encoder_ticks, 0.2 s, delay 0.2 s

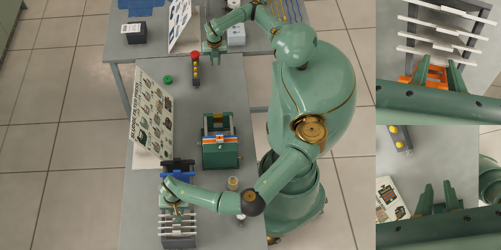R joints 50 72 -35 128 135 -134 9, 359 -344 239, -1 -1 -100, -100 0 1, 20. L joints 89 48 -95 73 116 -93 -37, 560 360 139, 1 0 -100, 100 -1 1, 31. Torso joints 340. Base. Camera 423 969 1584, 5 -58 -81, -100 2 -7
2617,2872,1645,3509,3586,524,2148,20,3060,2595,971,2879,3365,986,1624,31,340,0,0,2048

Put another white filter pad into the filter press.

2619,2872,1644,3509,3587,523,2149,20,3194,2612,954,2917,3486,847,1698,21,340,0,0,2048
